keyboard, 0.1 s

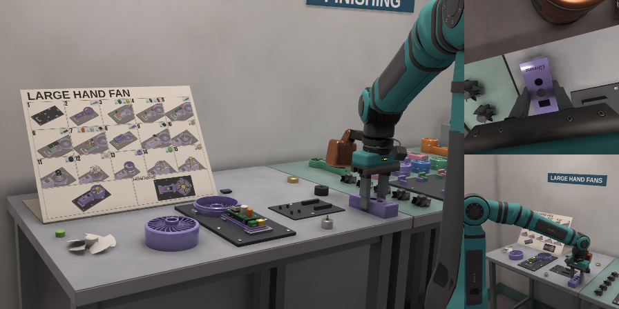R 336 351 1208, 0 100 0, -85 0 -53, 42. Camera 373, 0 20 98, 100 -2 0

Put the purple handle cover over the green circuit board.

> a5 r9 s2 x9
